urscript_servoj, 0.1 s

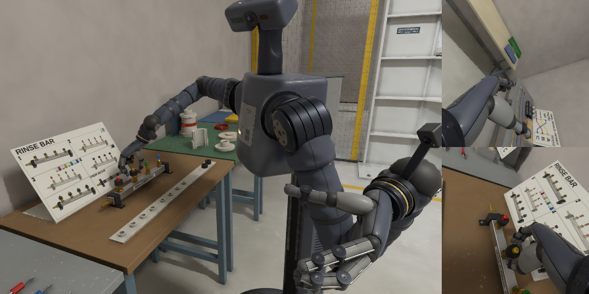R joints 102 81 -126 111 -120 33 -144, 492 -390 94, 0 1 -100, 99 16 0, 34, tips 15 22 124, 24 71 125, 6 72 125, -10 40 66, -21 39 59. L joints -16 10 104 143 88 -85 85, 221 495 362, 95 -30 5, -29 -90 33, 96, tips 15 12 123, 21 -106 124, 4 -106 125, -13 -107 122, -28 -104 102. Torso joints 733. Base. Camera 385 766 575, -22 -92 -33, -97 25 -3
servoj([1.7734, 1.4214, -2.1982, 1.9314, -2.0954, 0.5799, -2.5052]) # right
rq_move(163) # right
set_thumb([0.015, 0.022, 0.124]) # right
set_index([0.024, 0.071, 0.125]) # right
set_middle([0.006, 0.072, 0.125]) # right
set_ring([-0.010, 0.040, 0.066]) # right
set_little([-0.021, 0.039, 0.059]) # right
servoj([-0.2791, 0.1732, 1.8104, 2.4949, 1.5350, -1.4817, 1.4790]) # left
rq_move(0) # left
set_thumb([0.015, 0.012, 0.123]) # left
set_index([0.021, -0.106, 0.124]) # left
set_middle([0.004, -0.106, 0.125]) # left
set_ring([-0.013, -0.107, 0.122]) # left
set_little([-0.028, -0.104, 0.102]) # left
set_torso([0.733])
set_base([0.000, 0.000, 0.0000])

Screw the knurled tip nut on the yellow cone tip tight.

servoj([1.7662, 1.4219, -2.1911, 1.9402, -2.1376, 0.5977, -2.4391]) # right
rq_move(187) # right
set_thumb([0.015, 0.027, 0.124]) # right
set_index([0.023, 0.066, 0.125]) # right
set_middle([0.007, 0.067, 0.125]) # right
set_base([0.000, 0.000, 0.0003])
